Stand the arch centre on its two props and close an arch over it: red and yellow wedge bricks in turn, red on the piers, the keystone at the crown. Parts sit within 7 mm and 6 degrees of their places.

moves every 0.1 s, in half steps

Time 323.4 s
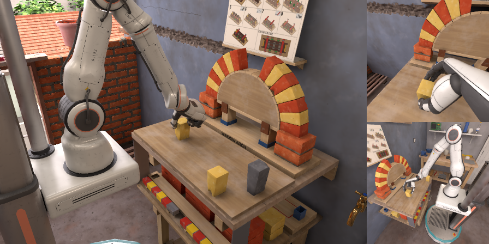C527 R500652541471586542582499557058t521527677i533606678m509606678r486557594l470555585e450510463

R500518498t500511500i500489500m500489500
Rt500508499i500497500m500497499r500500499l500500499
R500502498t501523495i499492498m500492497r500500496l500501497
Rt503538489i498485496m499486494l501501496
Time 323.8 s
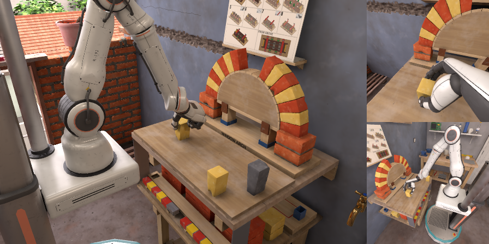C527 R500653541472586542582499557051t522531677i534603678m509603678r486557592l470556582e452511464

Ri498483495m499484494r500500496l501501496
Rt503539488i498479495m499480494r500500496l501501496
R502498500r500500496
R504480499r500501496l500501497
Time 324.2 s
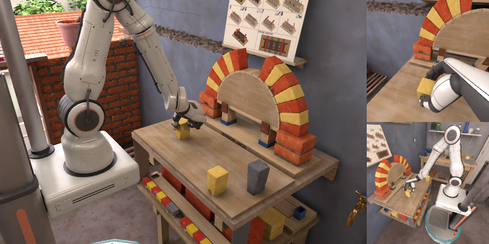C527 R500653541472586542582499557050t521532677i534602678m509602678r486557587l470557578e451511464

R509456498r500501496l500501497
R525430497503498496500
R542414496505498493500t503536490i498481496m500482494r499501496l500501497
R554408496507498493500t503535490i498482496l500501497
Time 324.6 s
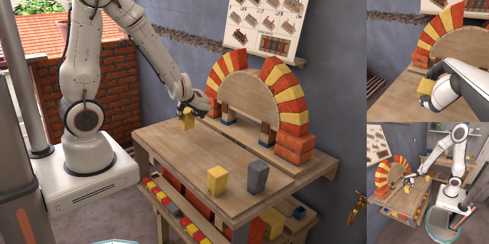C527 R506637541474586544581495558050t521531677i534602678m509602678r486558582l469559574e443507458

R560410496507498495500t503534491m500483495r500501497
R568412497505498497500t503532491i498483496r500502498
R570412498m499484495
R568412497502498498500t503531492i498484497r499502499
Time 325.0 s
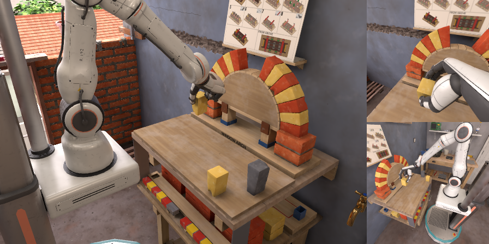C527 R520618541475585546580492559050t521531677i534602678m509602678r486560580l469559573e439506454

R568410497
R568408497
R566406497
R564404496498500500500
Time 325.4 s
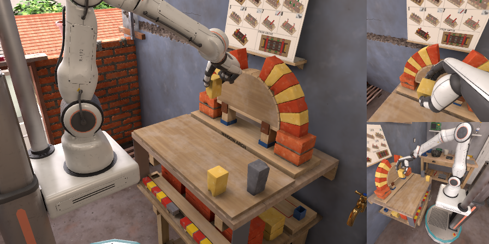C527 R534598540475585546580491560050t521531677i533602678m509602678r485560580l469559573e439506454

R562404496
R563406500496502499500
R566410505494502499500t503530492m500485495
R570418516493502496500
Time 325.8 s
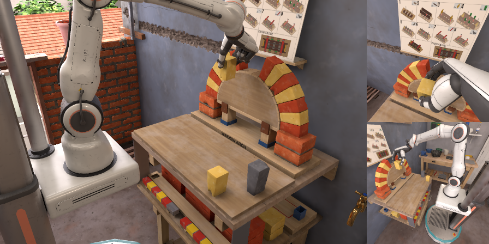C527 R548579541475587542580494559050t521531677i533602678m509602678r485560580l469559573e444507455

R574434527489502496500
R574452539487502495500
R573468545487502495500
R564486549487502493500
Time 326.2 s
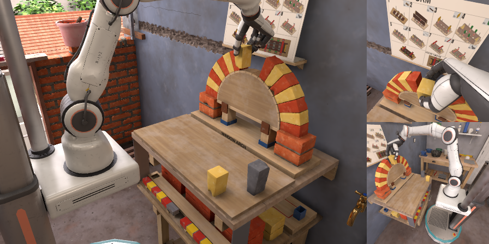C527 R564571549477592532581499559050t521531677i534602678m509602678r485560580l469559573e458513462

R552500547489502494500
R532506535495502495500
R516508522499502496500
R505504507
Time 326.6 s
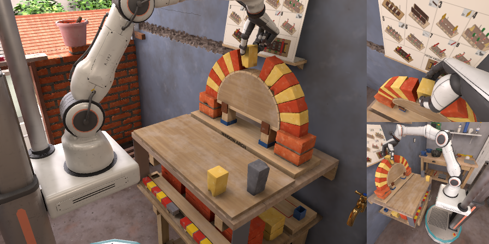C527 R570573556480594528581500558050t521531677i534602678m509602678r485560580l469559573e467518468

R500500502500500498500
R498498498
hold
hold
hold
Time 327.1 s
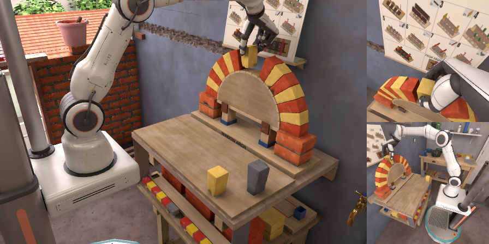C527 R570573557480594528581500558050t521531677i534602678m509602678r485560580l469559573e466518469

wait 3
R499498496
hold
hold
R501496496
R501498496
R498506500
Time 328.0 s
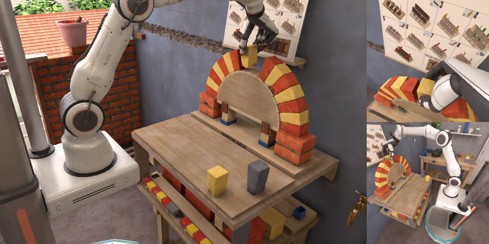C527 R570573556480594528581500558050t521531677i534602678m509602678r485560580l469559573e466518468

R493514505t503531492i498483496m499484495
R493514507
R493508505
R496504501
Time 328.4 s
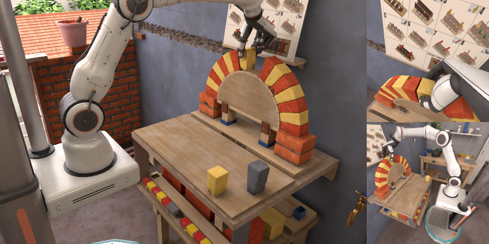C527 R568576558480594528581500558050t521531677i533602678m509602678r485560580l469559573e466518469

R498502500
hold
R501500496
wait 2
R501502496t502516497i499491499m500492498
R501504496t499500500i500499500m500499500
Rt500499500i500501500m500501500
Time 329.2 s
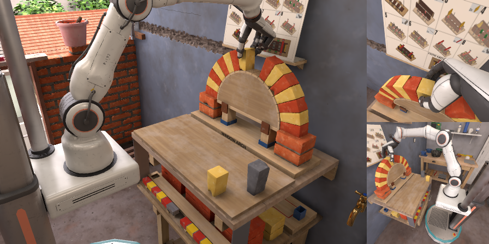C527 R568576558481594528581500558052t522530677i533602678m509602678r485560580l469559573e465517469

Rt500499500i500502500m500502500
Rt500499500i500503500m500503500
R500498498t499498500i500503500m500503500
R501478496t499492500i500508500m500508500r500500504l500499502
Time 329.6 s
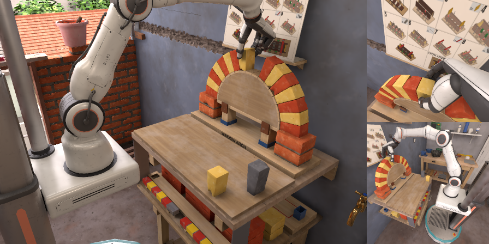C527 R568577558480594528581500558057t522527677i533606678m509606678r485560580l469559573e465518469

R502458490t500493500i500506500m500506500r500498505l501497508
R502442480t500496500r500497510l500499506
R502438472500500498500l500499503
R496448458501500496500r500501505l501500502
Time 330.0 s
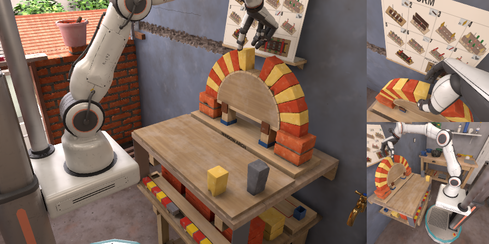C527 R568566555481594528581499558069t521521677i533611678m509612678r486557589l469557579e465517467

R491470443r500500503l501500502
R486494426498498498500r500500503l501500502
R479512412496498497500l500500502
R472528405496498497500r500499502l500500502
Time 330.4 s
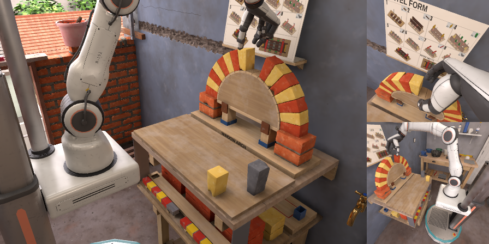C527 R565563540484595527581497558069t521522677i533612678m509612678r486558593l469557581e457512460

R470536404496498497500l500500502
R468544406494498499500
R465546407l501499501
R467550412494498501500l501499501
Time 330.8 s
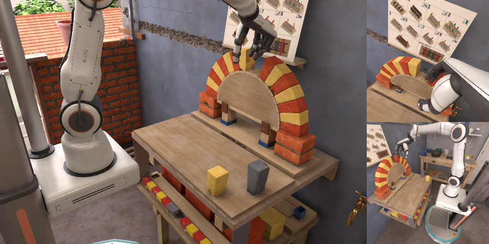C527 R558572521486596525581496559069t521522677i533612678m509612678r486557594l469556583e445507453

R467554410
R468554414494500499500
R469556412494500499500l500500501
R466558414494498501500
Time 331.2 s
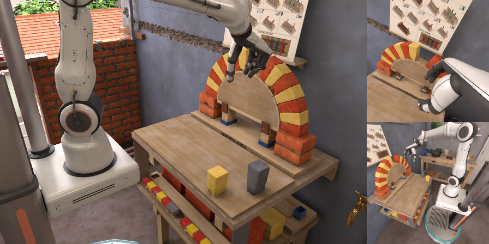C527 R551583502487597523580497559069t521522677i533612678m509612678r486557594l470556584e436506449

R468560414494498501500
R470562416494500499500
R471562421494500499500
R471564421494500499500
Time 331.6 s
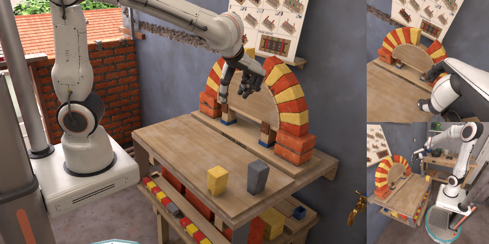C527 R544596484489597520580497560069t521522677i533612678m509612678r486557594l469556585e430505448

R471568421494500499500
R471572423494500499500
R472572427494500499500
R472576427494502499500
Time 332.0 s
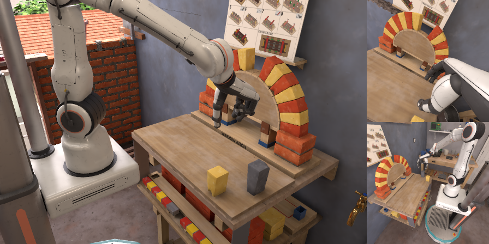C527 R537611468491598517580497559069t521522677i533612678m509612678r486557594l469556585e429505447

R473578429494502499500
R476580436494500501500
R477582440494500501500
R483576454
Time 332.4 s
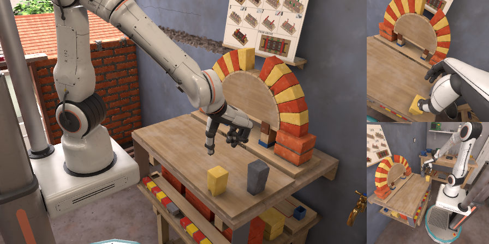C527 R532628453492599514581498559069t521522677i533612678m509612678r486557594l469556585e435506445

R488564467496502499500
R494548480
R498530491
R500514498
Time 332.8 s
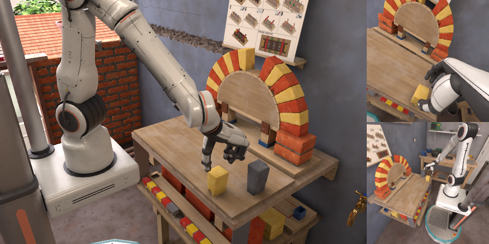C527 R530639449493599513581499558069t521522677i533612678m509612678r486557594l469556585e441507442

hold
R502502498
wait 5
R502502498
hold
hold
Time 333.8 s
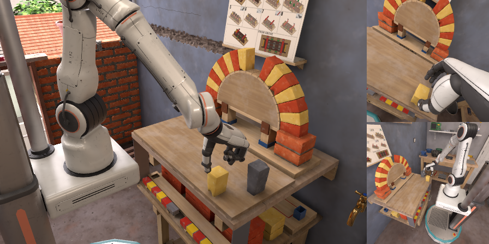C527 R530640449493599512581499558069t521522677i533612678m509612678r486557594l469556585e441507442

R502502500
hold
R500504498
R500518498
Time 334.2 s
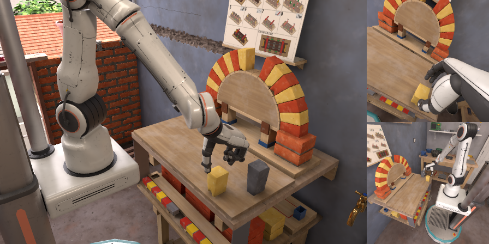C527 R530640449493599512581499558069t521522677i533612678m509612678r486557594l469556585e441507442

R502534500498500500500
R502546500
R500552498t500503500i500496500m500497500
R500546498t500509500i500491500m500491500
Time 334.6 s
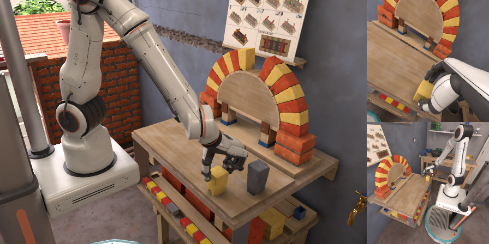C527 R530650449493599511581499558066t521523677i533609678m509610678r486557594l469556585e448508440

R500536500t500512500i500487500m500488500
R500518500t500506500i500498500m500493500
Rt500508498i500496499m500498499r500501498l501500499
R500504498t502523494i499490497m500492496r500500496l501500496
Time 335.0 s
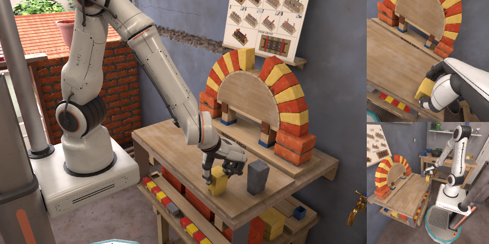C527 R530653449493599511581499558052t521529677i534603678m509603678r486557593l470556584e451510439

Rt503537489i498482495m499485494r500500496
R502502498t503538489i498481495m499484494r500500496l501501496
Rt504539489i498479495m499482494r500500496l501501496
R502498500t504538489r500501496
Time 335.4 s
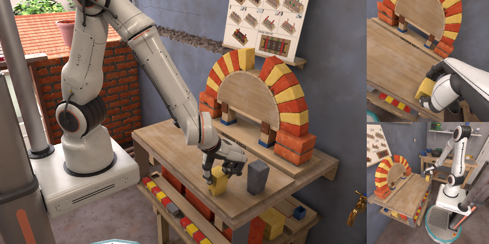C527 R530653449493599511582499558050t521531676i534602678m509602677r486557588l470557579e452510438

R504482503r500501496l500501497
R506460509502498500500r500501496l500501497
R513436527504498501500
R518422544505498503500r500501496l500501497
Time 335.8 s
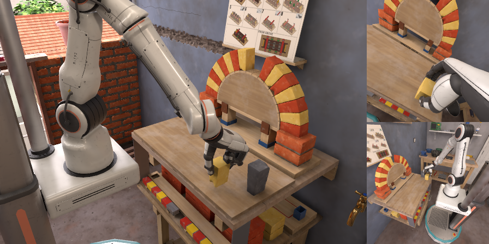C527 R531644454492599513581499559050t521531676i534602678m509602677r486558583l470558575e446508441

R523420558507496504500
R527420567509496504500
R528424573509496504500m500482495r499502498l500501498
R528426573507496504500
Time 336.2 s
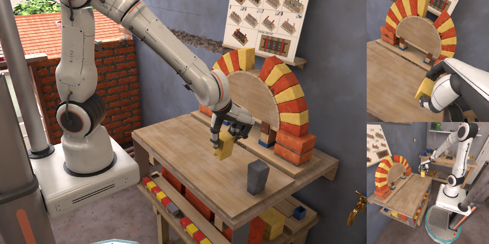C527 R536627469489598517579498561050t521531676i534602678m509602677r486559580l469559573e439506445

R529428571507498504500
R528426573507498504500
R528426573505498503500t504537489i498481495m499483494r500502499
R528426575505498503500
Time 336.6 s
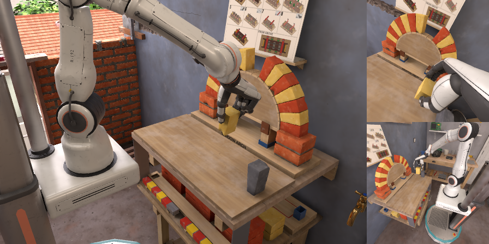C527 R542611485486597520578499562050t521531676i534602678m509602677r486561579l469560572e437506448

R528428575
R528426575504500503500
R527424577t504536490i497482496
R528428575504498501500
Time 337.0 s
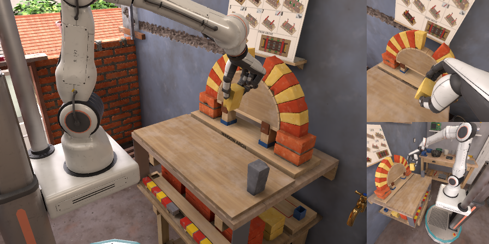C527 R547595502483596521578500563050t521531676i533602678m509602677r486561579l469560572e438506449

R528430575
R532430576
R534434574
R542438576
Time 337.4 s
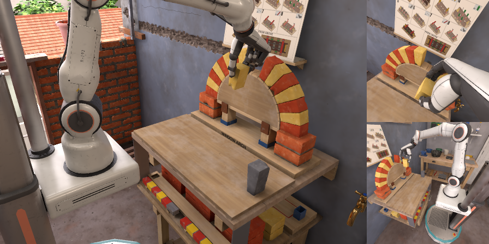C527 R554581519483596521577500564050t521531676i533602678m509602677r486561579l469560572e444507453

R552444576502502500500
R561454571504504501500
R572466567506506501500
R576476558506508501500
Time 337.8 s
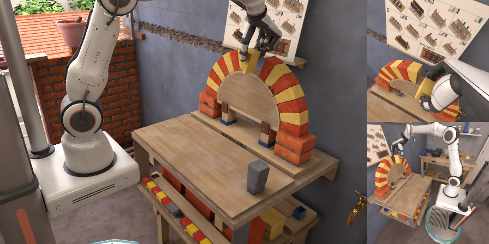C527 R568572535481596523579501561050t521531676i533602678m509602677r486561579l469560572e458512459

R575490546504508501500
R565500533504506499500
R544506515504504499500
R524508501
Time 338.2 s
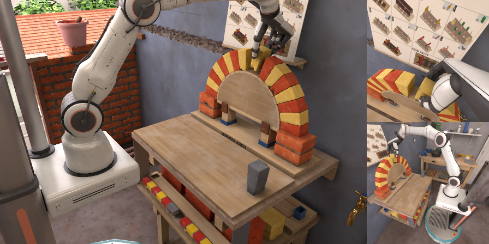C527 R579572542481595524581501559050t521531676i533602678m509602677r486561579l469560572e471520465

R511504494
R505502495502502498500
R501498494
hold
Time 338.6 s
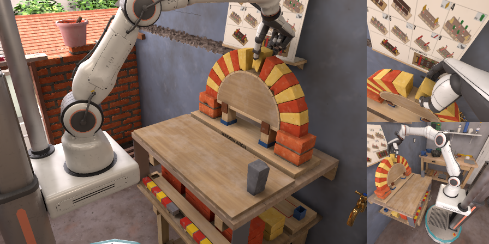C527 R580573541482595526581500558050t521531676i533602678m509602677r486561579l469560572e472520465

hold
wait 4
R499496496
hold
hold
